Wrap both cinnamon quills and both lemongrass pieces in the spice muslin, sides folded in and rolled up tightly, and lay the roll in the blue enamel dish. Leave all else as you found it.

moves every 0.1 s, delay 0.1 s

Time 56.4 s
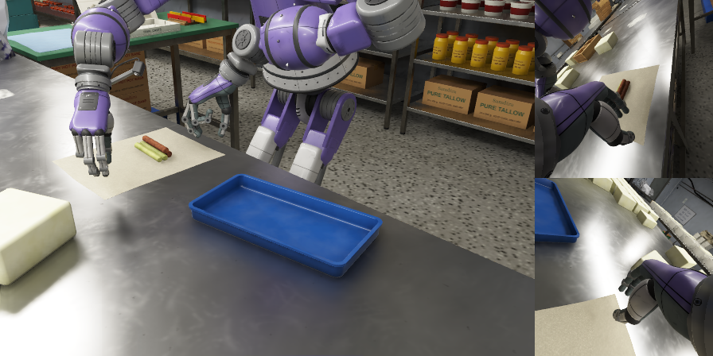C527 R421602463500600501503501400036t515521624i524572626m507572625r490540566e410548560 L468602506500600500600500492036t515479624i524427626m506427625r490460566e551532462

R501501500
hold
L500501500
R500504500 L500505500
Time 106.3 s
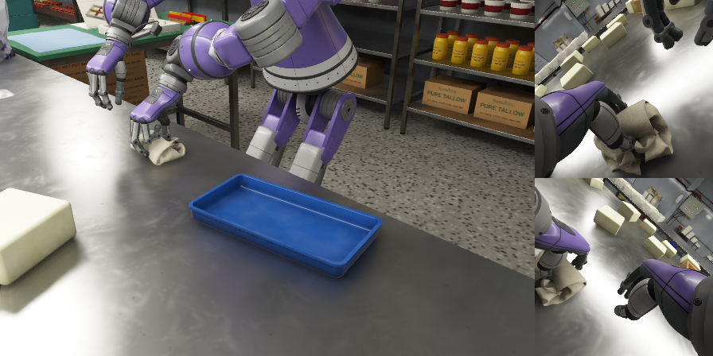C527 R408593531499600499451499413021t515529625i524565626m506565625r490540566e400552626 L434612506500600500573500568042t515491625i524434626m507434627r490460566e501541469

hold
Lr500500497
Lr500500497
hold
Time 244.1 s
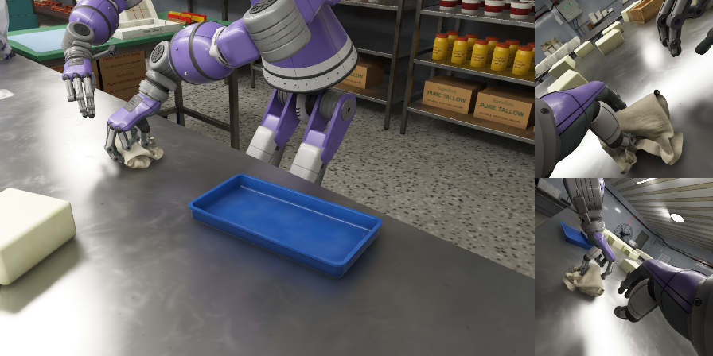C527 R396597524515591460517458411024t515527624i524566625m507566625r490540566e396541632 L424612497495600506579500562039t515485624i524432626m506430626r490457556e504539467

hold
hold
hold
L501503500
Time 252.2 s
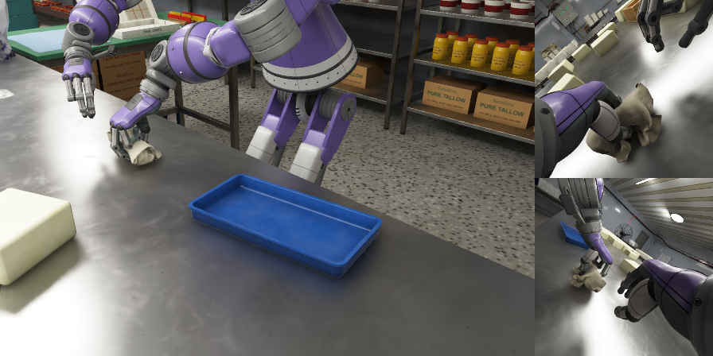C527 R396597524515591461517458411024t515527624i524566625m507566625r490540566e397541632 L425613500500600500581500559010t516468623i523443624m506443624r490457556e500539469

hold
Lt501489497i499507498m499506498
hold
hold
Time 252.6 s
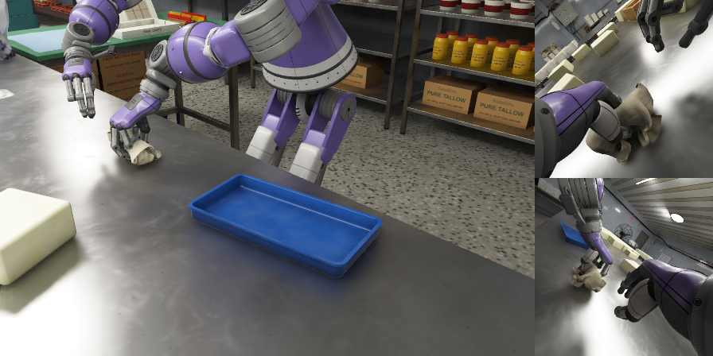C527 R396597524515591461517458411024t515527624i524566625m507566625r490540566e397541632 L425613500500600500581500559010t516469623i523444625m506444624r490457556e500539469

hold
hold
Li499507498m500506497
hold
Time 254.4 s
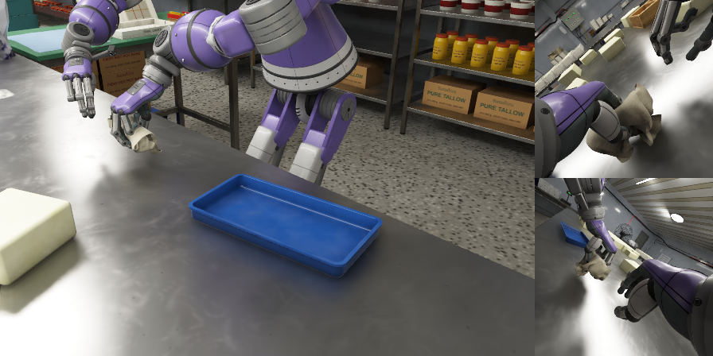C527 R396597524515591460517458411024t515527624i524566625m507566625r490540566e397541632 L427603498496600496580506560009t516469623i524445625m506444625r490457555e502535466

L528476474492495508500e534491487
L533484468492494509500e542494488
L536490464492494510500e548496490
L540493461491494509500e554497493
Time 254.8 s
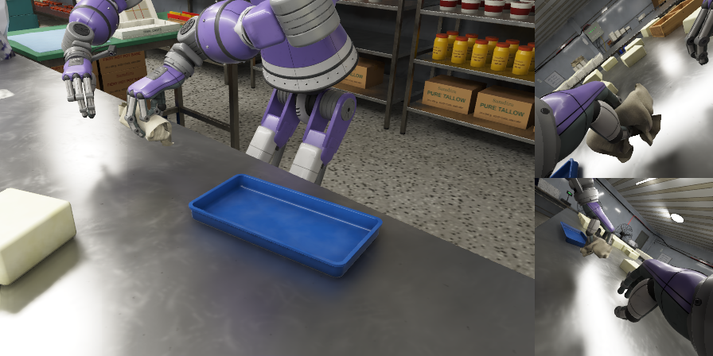C527 R396597524515591460517458411024t515527624i524566625m507566625r490540566e397541632 L440594484483597484572524565009t516469623i524445625m506444625r490457555e521530460

L541494460490494509500m500506498e556497497
L540493460490494509500t501488497e555495501
L539496461491494509500e554495504
L539499460492495508500m499506497e553495508
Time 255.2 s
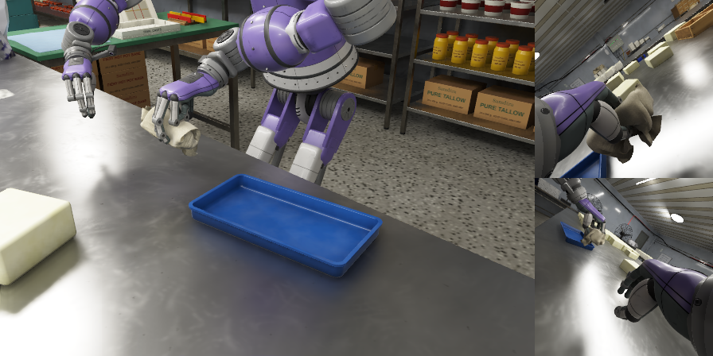C527 R396597524515591460517458411024t515527624i524566625m507566625r490540566e397541632 L454591469474592471564539566009t516469623i524445625m507445625r490457555e538529459

L539501460492495507500e550495511
L539503461492496506500e544493513
L540504460492496506500
L540505459492496506500i499506498m500506497
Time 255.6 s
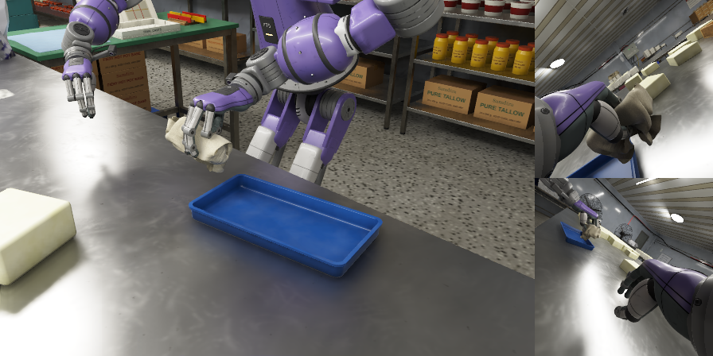C527 R396597524515591460517458411024t515527624i524566625m507566625r490540566e397541632 L470591453467585459555552565008t516468623i524446625m506445625r490457555e558527463

L539505459492496506500
L538505460492496506500
L538505460493495506500t500487497
L537505462493496505500
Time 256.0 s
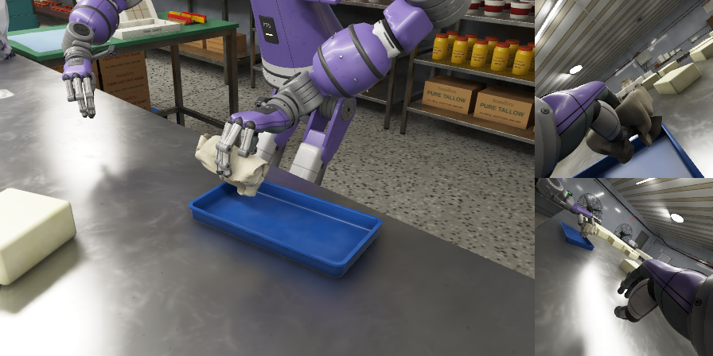C527 R396597524515591460517458411024t515527624i524566625m507566625r490540566e397541632 L487593434462576447545565561008t516469624i524446625m507445625r490457555e573524470

L535505465493496505500
L526504473495497504500
L518502481496498503500t500488496
L508500491t500489497
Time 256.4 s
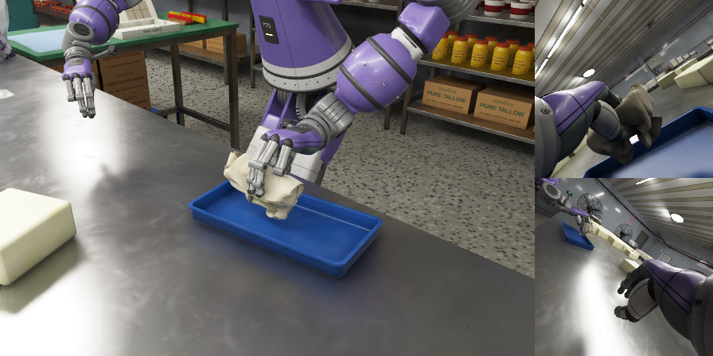C527 R396597524515591461517458411024t515527624i524566625m507566625r490540566e397541632 L498595422460570441539571558008t516469624i524446625m507445625r490457555e576524472

L503500497i498506499m499506498
hold
hold
Lt500490498i499506498
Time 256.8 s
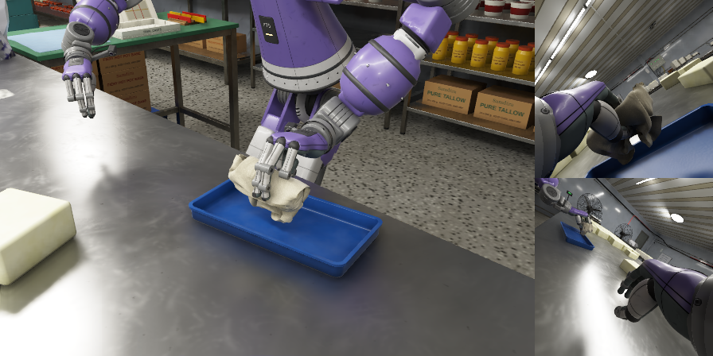C527 R396597524515591461517458411024t515527624i524566625m507566625r490540566e397541632 L499595421460569439539572557009t516469624i523445626m506445625r490457555e576524472

Lt500492498i499505498m500504498
Lt500493499r500500501
Lt500499500i500501500m500501500r500501503
Lt500498500i500502500r500502505
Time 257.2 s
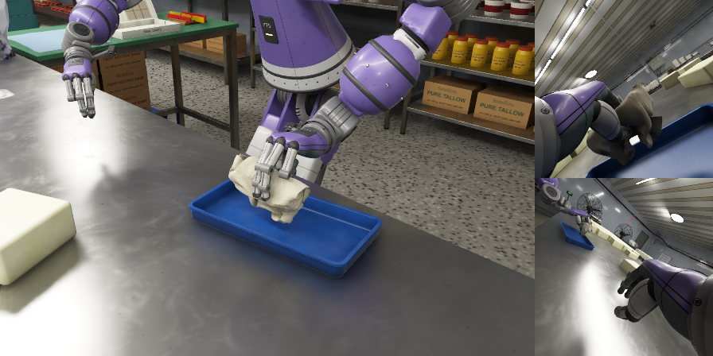C527 R396597524515591461517458411024t515527624i524566625m507566625r490540566e397541632 L499595421460569439539572557009t515470624i523446625m506445625r490457556e576524472

Lm500502499r500502505
Lr500501504
Lr500500503
Lr500500503
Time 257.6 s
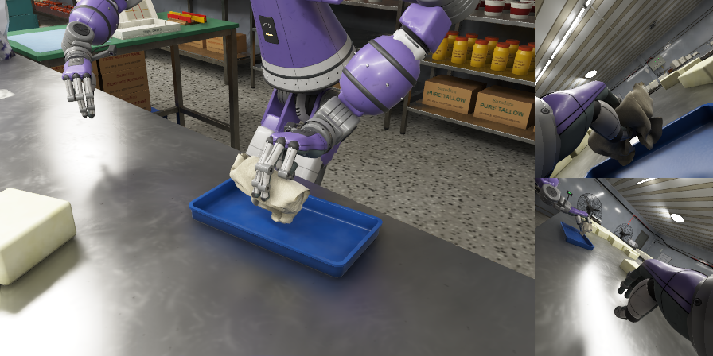C527 R396597524515591461517458411024t515527624i524566625m507566625r490540566e397541632 L499595421460569439539572557011t515471625i524445626m507444626r490459561e576524472

hold
Lr500500503
hold
L500501499
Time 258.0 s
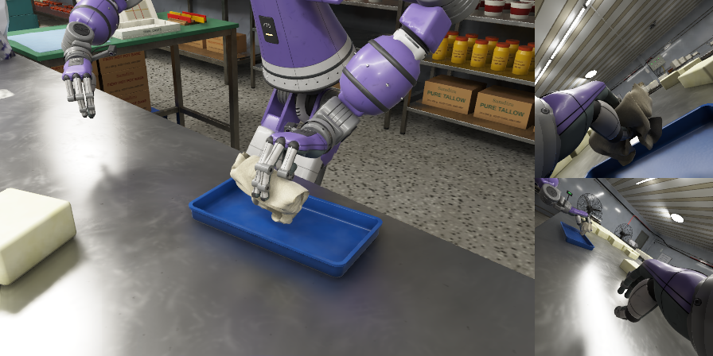C527 R396597524515591461517458411024t515527624i524566625m507566625r490540566e397541632 L499595421460569439539572557012t515472625i524445626m507444626r490459563e576524472

L498504497
L496508495
L495513493e486506492
L496516494
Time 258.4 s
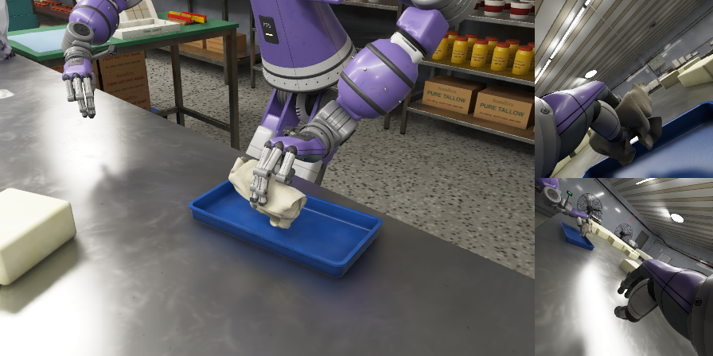C527 R396597524515591461517458411024t515527624i524566625m507566625r490540566e397541632 L498597419460569439539572557012t515472625i524445626m507444626r490459563e575525471

L499515499
L504515506
L508513511
L509511513
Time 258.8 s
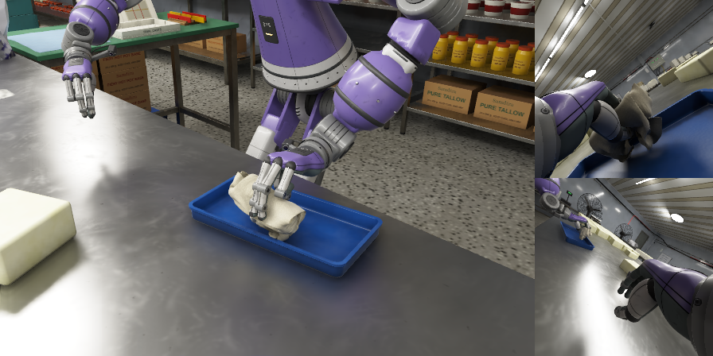C527 R396597524515591461517458411024t515527624i524566625m507566625r490540566e397541632 L498603420460569439539572557012t515472625i524445626m507444626r490459563e570528469

L509511515
L509510515r500501502
L509508514
L508507511r500500502
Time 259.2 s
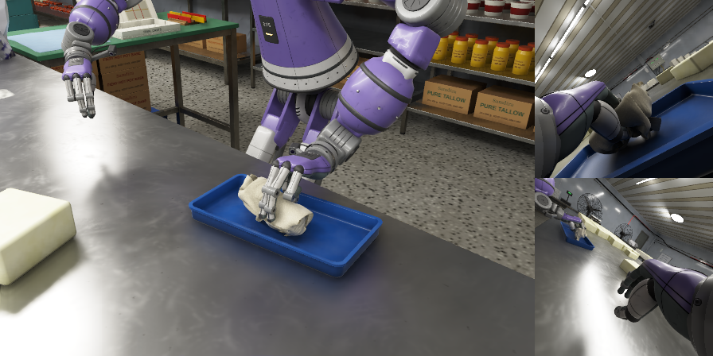C527 R396597524515591461517458411024t515527624i524566625m507566625r490540566e397541632 L502607426460569439539572557012t515472625i524445626m507444626r490460564e570530470

L505505508
L503503505
hold
Lt500497500
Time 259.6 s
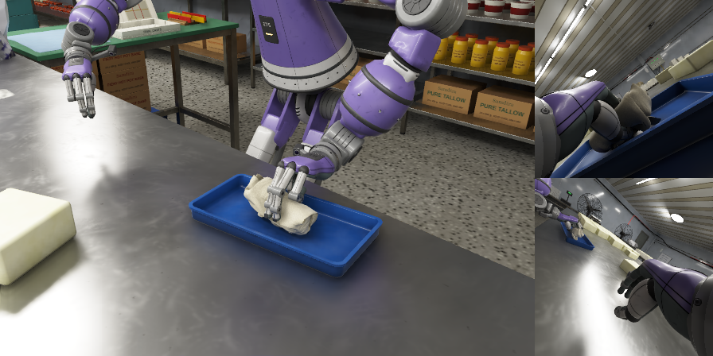C527 R396597524515591461517458411024t515527624i524566625m507566625r490540566e397541632 L504609429460569439538573557012t515471625i524445626m507443626r490460564e570530470

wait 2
Lt500499499i500501499m500502499
Lt500506500i501491500m500492500
Lt500515500i501480501m500484500
L500500500t500520500i500478500m499480499r500500501
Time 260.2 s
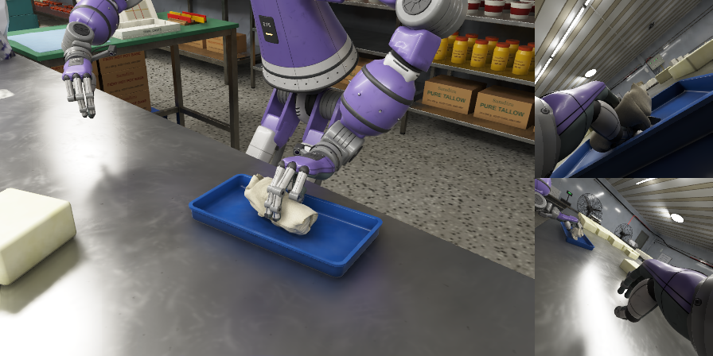C527 R396597524515591461517458411024t515527624i524566625m507566625r490540566e397541632 L504609429460569439539572557013t515471624i524443626m507442626r490460565e571530470

Lt500521500i499479499m500480499
Lt500522500m500487499
Lt500523500
Lt500525500
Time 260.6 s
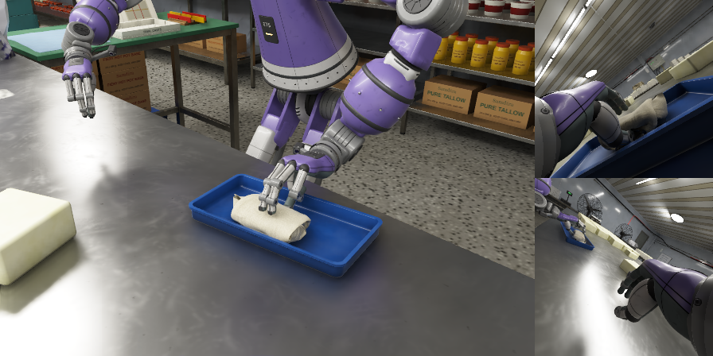C527 R396597524515591460517458411024t515527624i524566625m507566625r490540566e397541632 L504608429460569439538573557045t515478623i524417626m507418625r490460566e571530470

Lt500526499
Lt499527499
Lt499528499
L501505502
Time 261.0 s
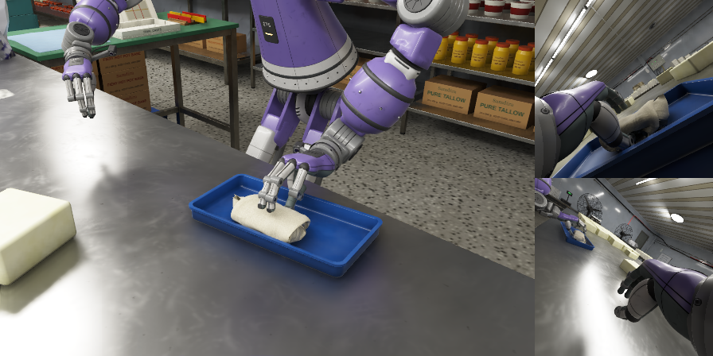C527 R396597524515591460517458411024t515527624i524566625m507566625r490540566e397541632 L504607428460568439538573557052t516483623i524415626m507416625r490460566e571530470

Lt500528498
L502505502t500529497
L502505502t500529497
L501505502
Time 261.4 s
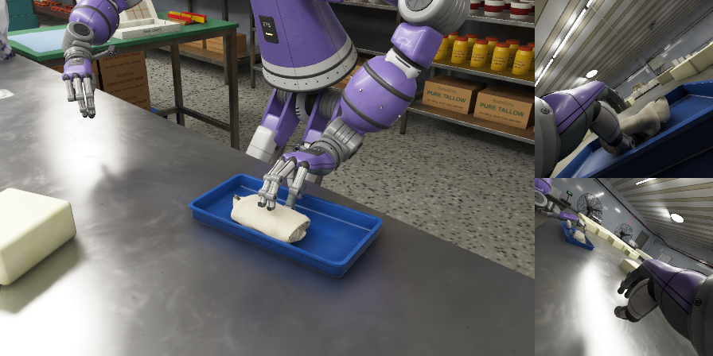C527 R396597524515591460517458411024t515527624i524566625m507566625r490540566e397541632 L504607429460568439538573557056t515486624i524415626m507416625r490460566e572529471

L501505502t500524497
L502505502t501521497
L502505502t501518497
L502504502t501515497
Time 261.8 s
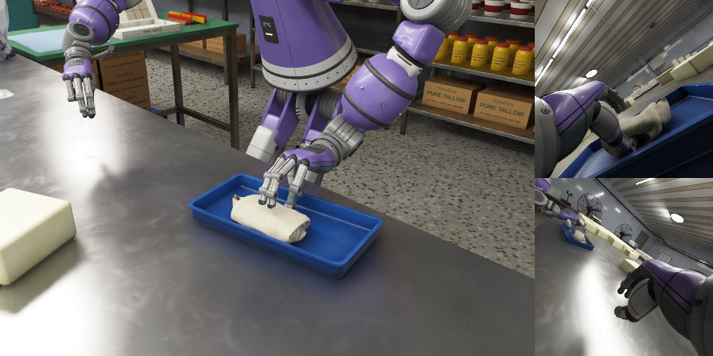C527 R396597524515591460517458411024t515527624i524566625m507566625r490540566e397541632 L505606429460569439538573557060t516491623i524415626m507416625r490460566e573529471

L501503502t501511498
L501502502
L501501502t500509499
L501500502
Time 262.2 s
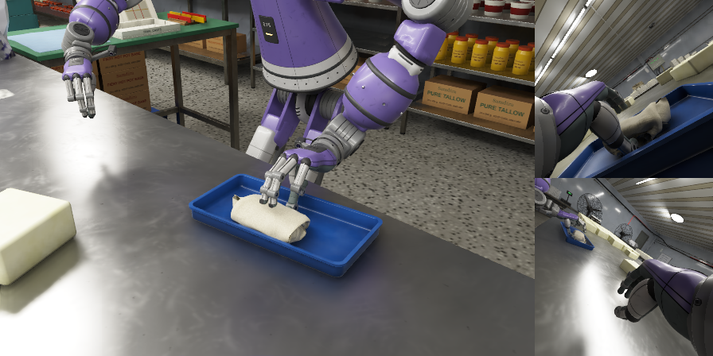C527 R396597524515591460517458411024t515527624i524566625m507566625r490540566e397541632 L505606430460569439538572557062t517493622i524415626m507416625r490460566e573528471

Lt499508499
L500499501
L501498502t498506500
L503497504
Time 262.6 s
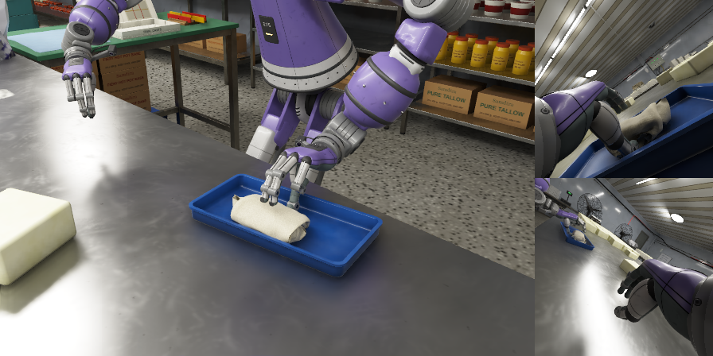C527 R396597524515591460517458411024t515527624i524566625m507566625r490540566e397541632 L505605430460569439539572557066t516496621i524415626m507416625r490460566e574528471

L505493507501500500500t498503500
L508486511504500498500t499501500
L509476512509499494500t500494502
L510466512516499489500t500492502
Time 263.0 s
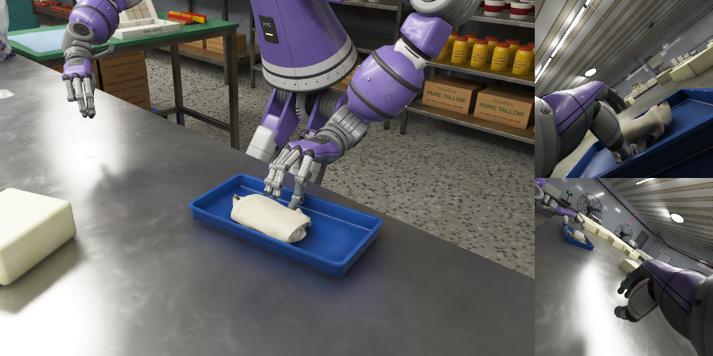C527 R396597524515591461517458411024t515527624i524566625m507566625r490540566e397541632 L507602433461571441539571559069t514500621i524415626m507416625r490460566e578525474

L509459512521500487500t501491502
L508459512522501487500t500495501e534461538
L506463510520501488500t500498501e517462525
L504471508516501490500e506465514
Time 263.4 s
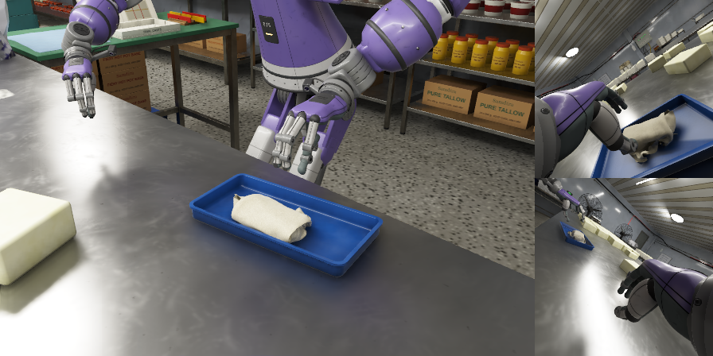C527 R396597524515591460517458411024t515527624i524566625m507566625r490540566e397541632 L512588438475589461548546575061t515491624i524415626m507416625r490460566e593510487

L503477505513500492500e501472508
L502486503508500495500
hold
hold
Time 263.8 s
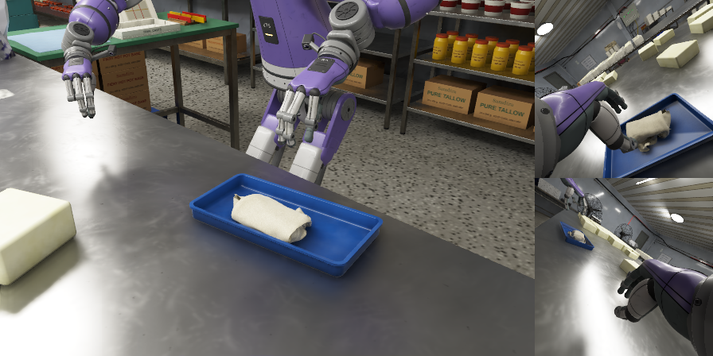C527 R396597524515591460517458411024t515527624i524566625m507566625r490540566e396541632 L513578442486597479553525581060t515491624i524415626m507416625r490460566e594498491

hold
hold
L497506494504500498500t500501500i500499500m500498500
L492513488508502494500t500507500i500493500m500493500
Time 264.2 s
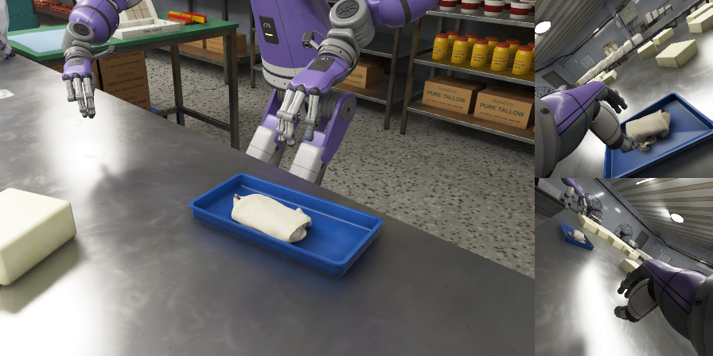C527 R396597524515591460517458411024t515527624i524566625m507566625r490540566e396541632 L513579441487597481554523581061t515491624i524415626m507416625r490460566e593498490

L486522479513503490500t500508500i500492500m500492500
L482529473517504487500
L481534473518504488500
L482536477517504489500
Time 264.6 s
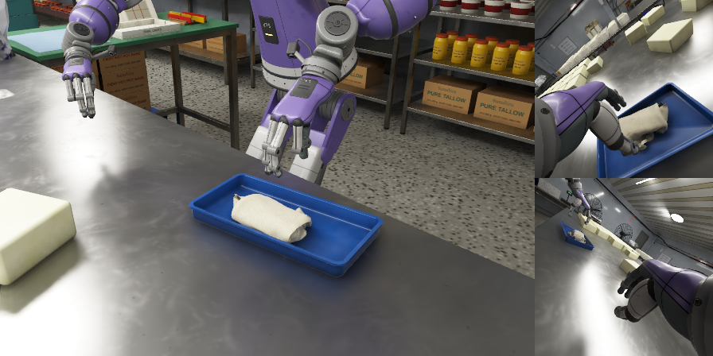C527 R396597524515591461517458411024t515527624i524566625m507566625r490540566e396541632 L508588433501600499559500581075t515498624i524408626m507408625r490460566e587505481

L488533486511503492500
L494528494506502496500
L500522500
L503517504500501499500
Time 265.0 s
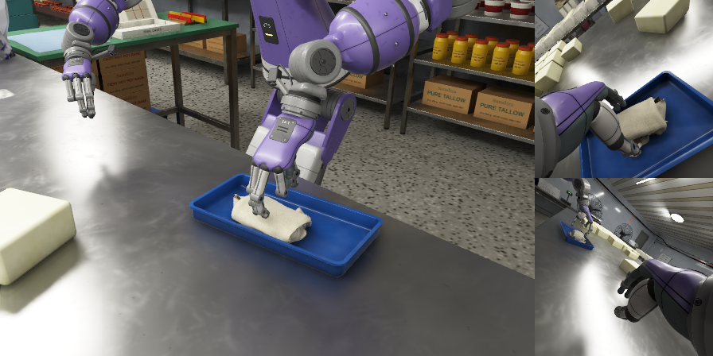C527 R396597524515591461517458411024t515527624i524566625m507566625r490540566e396541632 L504602429510599514561483578076t515499624i524407626m507408625r490460566e577523473

L506510507
L507503509
L508498509
L508496510
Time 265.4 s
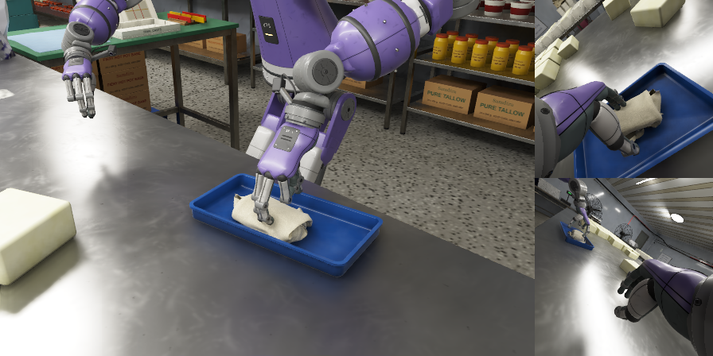C527 R396597524515591461517458411024t515527624i524566625m507566625r490540566e396541632 L507604432511599513561483577076t515499624i524407626m507408625r490460566e578522473

L508496510
L508497511
L508497511
L508497511
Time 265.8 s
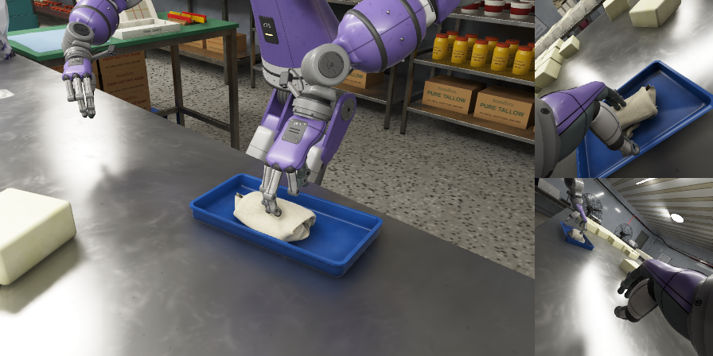C527 R396597524515591461517458411024t515527624i524566625m507566625r490540566e396541632 L510603436511599513561483577076t515499624i524407626m507408625r490460566e581517475

L509498511
L509499511
L509500510
L508500510
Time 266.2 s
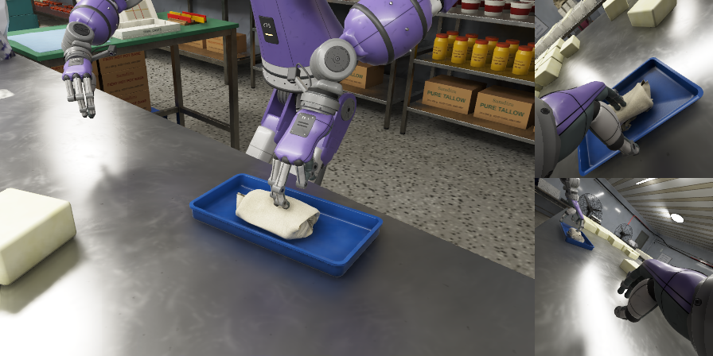C527 R396597524515591461517458411024t515527624i524566625m507566625r490540566e396541632 L514602440511599513561483577076t515499624i524407626m507407625r490460566e583512477

L506500508
L504500506
L503500503
hold
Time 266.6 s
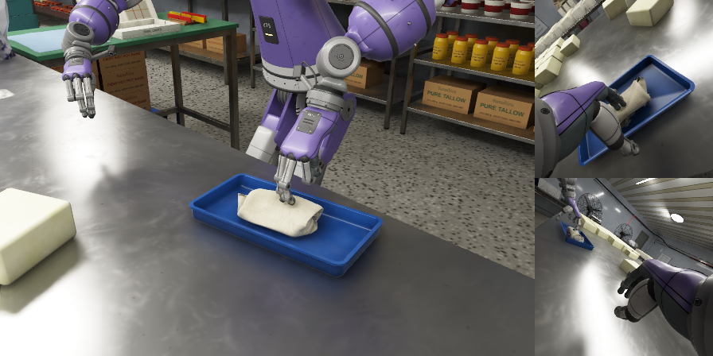C527 R396597524515591461517458411024t515527624i524566625m507566625r490540566e396541632 L516602443511599513561483577076t515499624i524407626m507408625r490460566e584509478

hold
hold
hold
hold
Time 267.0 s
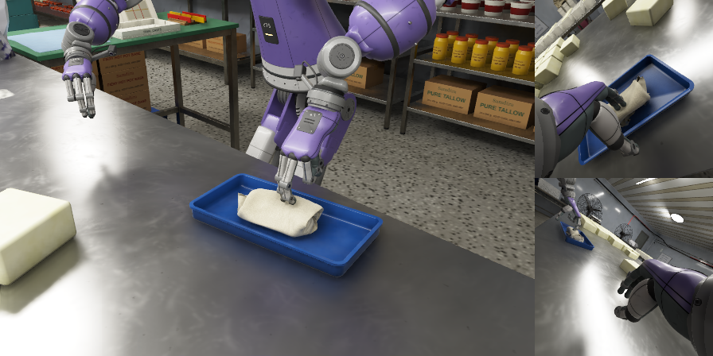C527 R396597524515591461517458411024t515527624i524566625m507566625r490540566e396541632 L516602444511599513561483577076t515499624i524407626m507408625r490460566e584508478

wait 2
L500499500
L500497500
L500494500
L500490500
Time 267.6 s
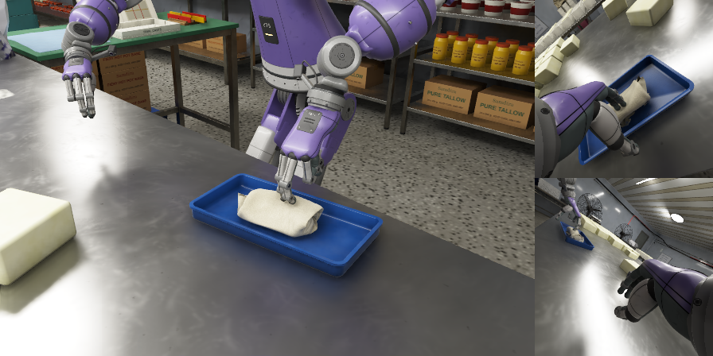C527 R396597524515591461517458411024t515527624i524566625m507566625r490540566e396541632 L516601443511599513561483577076t515499624i524407626m507408625r490460566e585507479

L500486500
L500483500
L500485500
L500488500
